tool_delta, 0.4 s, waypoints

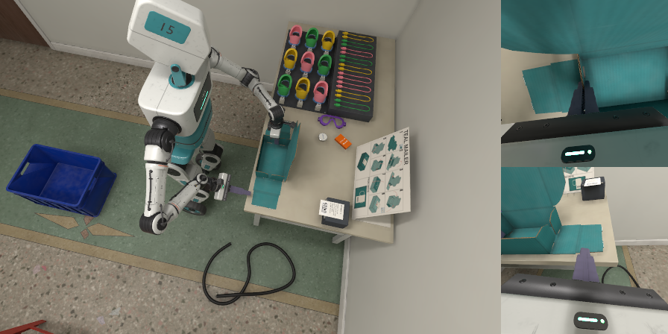R 17 1349 471, 86 51 -4, -19 25 -95, 0. L 177 1352 774, 12 99 -3, -20 0 -98, 3. Base. Camera 2159, 2 91 42, 100 -2 0

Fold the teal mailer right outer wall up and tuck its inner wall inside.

R500500501500500500504 L495499520500486500501 B500500500
